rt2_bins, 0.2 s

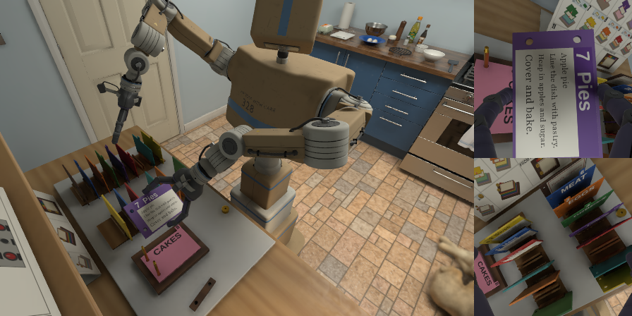R 512 -267 280, 45 -7 -89, -53 -82 -20, 126, tips 0 -92 134, 0 91 135. L 567 32 200, 67 -37 -64, 3 -85 53, 98, tips 0 60 146, 0 -54 147. Base. Camera 743 479 786, -55 -50 -67, -70 72 4

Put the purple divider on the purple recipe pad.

0 133 106 114 113 119 159 0 128 128 128 128 128 128 136 148 111 168 145 121 88 128 128 128 128 128 128 128 128 128
